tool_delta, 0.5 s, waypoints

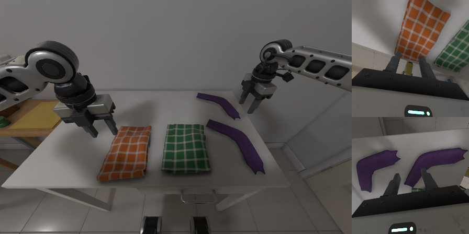R 300 319 388, 0 100 0, 15 0 -99, 55. L -223 290 226, 0 100 0, 99 0 16, 49. Base. Head 0 45. Camera 594, 0 71 71, 100 0 0

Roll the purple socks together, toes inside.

R533449570501500490500 L500500501500500500500 B500500500 E500499
